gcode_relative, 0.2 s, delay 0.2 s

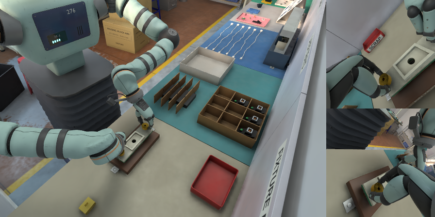R 475 -113 69, 0 0 -100, -51 86 0, 12, tips 15 22 104, 13 57 106, 6 37 55. L 458 29 69, -1 0 -100, -99 -15 1, 12, tips 11 -22 104, 13 -56 105, 6 -36 54. Base. Camera 817 -309 657, -45 55 -71, 75 66 3

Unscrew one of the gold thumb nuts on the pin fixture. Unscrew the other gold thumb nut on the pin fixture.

T1 G91 G1 X-0.5 Y0.1 Z1.0 A0.1 B-0.2 C-21.9 S16.9
T1 M100 (thumb) 0.3 -2.5 0.2
T1 M100 (index) -0.1 2.0 -0.2
T2 G91 G1 X-0.4 Y-0.8 Z1.0 A-0.3 B0.1 C-22.2 S16.9
T2 M100 (thumb) -0.2 2.5 0.2
T2 M100 (index) -0.2 -3.3 0.1
